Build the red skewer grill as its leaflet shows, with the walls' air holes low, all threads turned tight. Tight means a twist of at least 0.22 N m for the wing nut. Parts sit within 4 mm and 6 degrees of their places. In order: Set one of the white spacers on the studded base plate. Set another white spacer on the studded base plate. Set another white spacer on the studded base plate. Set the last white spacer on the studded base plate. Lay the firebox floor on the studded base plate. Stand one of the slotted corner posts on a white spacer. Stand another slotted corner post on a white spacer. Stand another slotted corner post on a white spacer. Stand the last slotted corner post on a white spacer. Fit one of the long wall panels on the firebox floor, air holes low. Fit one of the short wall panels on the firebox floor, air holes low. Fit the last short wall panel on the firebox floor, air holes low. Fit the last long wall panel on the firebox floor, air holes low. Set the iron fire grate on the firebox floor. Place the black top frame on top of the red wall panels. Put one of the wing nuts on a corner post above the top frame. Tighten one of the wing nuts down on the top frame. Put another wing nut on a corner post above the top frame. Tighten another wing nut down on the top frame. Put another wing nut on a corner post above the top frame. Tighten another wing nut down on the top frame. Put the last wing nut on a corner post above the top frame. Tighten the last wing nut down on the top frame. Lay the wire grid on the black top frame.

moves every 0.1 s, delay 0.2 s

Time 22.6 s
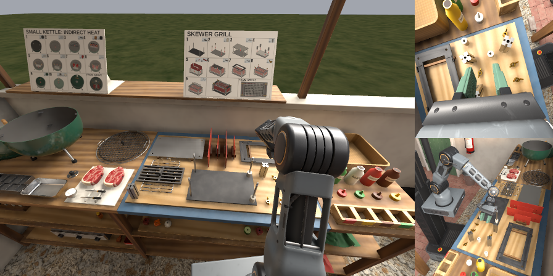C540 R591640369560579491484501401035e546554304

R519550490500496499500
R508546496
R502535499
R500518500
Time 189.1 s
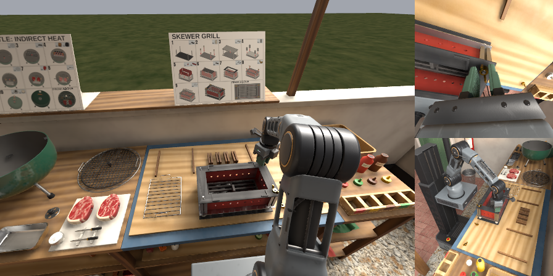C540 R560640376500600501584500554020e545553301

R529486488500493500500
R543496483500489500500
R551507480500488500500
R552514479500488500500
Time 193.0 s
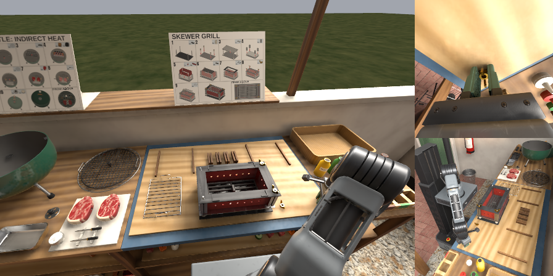C540 R628675348499600501539499592016e581571303

R476456503499481500500
R465458505499473501500
R457465506500468501500
R454472507500466500500
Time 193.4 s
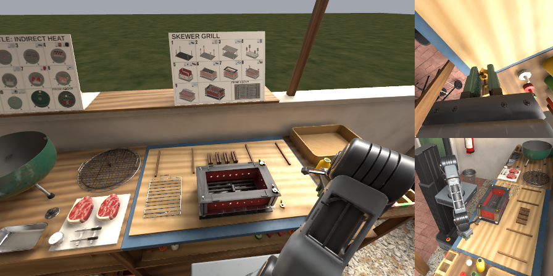C540 R619658350500600500515500599016e572560298

R454476506500465500500
R454480507500465501500
R454482507500465501500
R454484507500465501500
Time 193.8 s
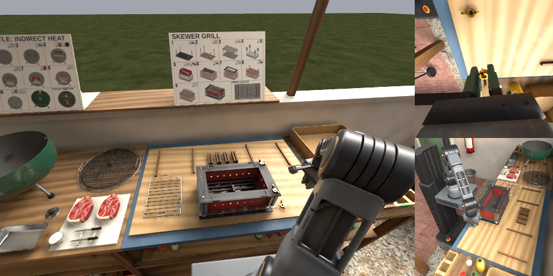C540 R597646353500600501458499591016e559552293

R454486506500465500500
R454487506500465500500
R454488506500465501500
R454488507500465501500
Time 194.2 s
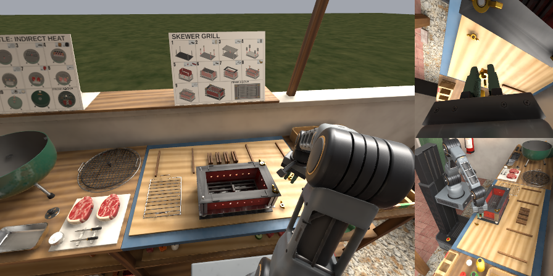C540 R580641355501600501422500563016e549548289

R455489507500465500500
R455490507500465500500
R454491507500465501500
R454492507500465501500
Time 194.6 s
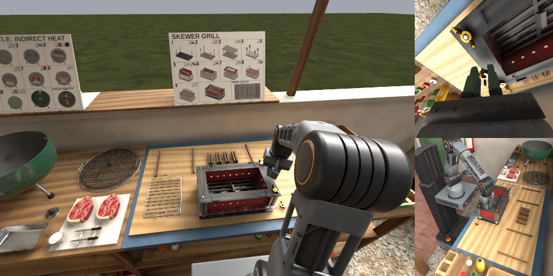C540 R560636358501600501401500516016e543546285

R455492507500466500500
R455493507500465500500
R455494507500465501500
R455494507500466501500
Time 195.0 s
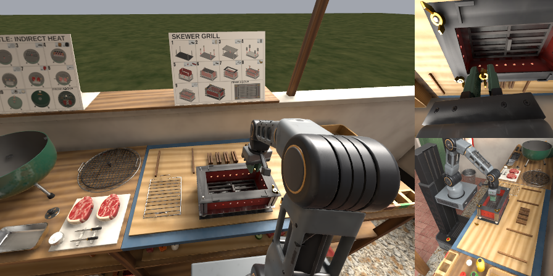C540 R540633361501600501407501464016e538545285

R455495507500466500500
R455496507500465500500
R454498507500465501500
R454499507500465501500
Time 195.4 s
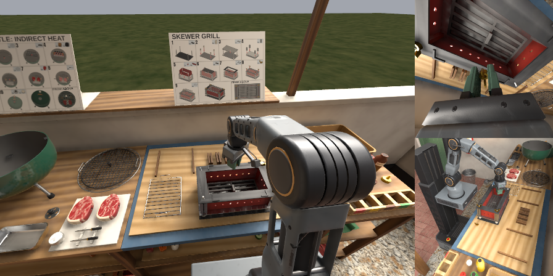C540 R520630364500600501437501422016e533546287

R454501507500465500500
R456504506500466500500
R458509506500468501500
R469515505500476501500
